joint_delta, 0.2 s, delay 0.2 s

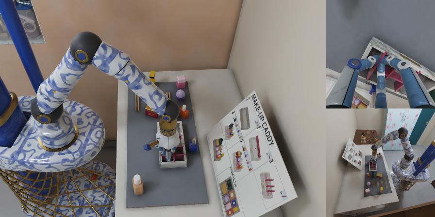R joints -12 29 -13 107 5 43 -107, 511 1 44, 2 -5 -100, -25 97 -6, 1, tips 0 -10 146, 6 5 146, -6 5 145. Torso joints 462. Base. Camera 592 -624 1049, -11 65 -76, 98 18 2

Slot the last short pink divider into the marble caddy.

R499501499500501500504503t500499500i501501500m498501500 B500500500
